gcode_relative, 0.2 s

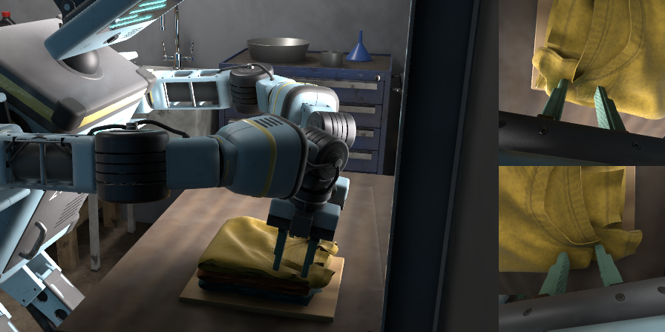R 574 -116 79, -18 -1 -98, 98 6 -18, 38. L 575 20 78, -17 0 -99, -98 -7 17, 38. Base. Camera 738 -1032 575, -24 92 -32, 97 26 1

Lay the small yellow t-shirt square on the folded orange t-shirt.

T1 G91 G1 X-0.8 Y0.3 Z0.1 A-0.3 B-1.7 C0.1 S37.7
T2 G91 G1 X-1.3 Y-0.7 Z1.1 A0.1 B-2.8 C0.0 S35.3
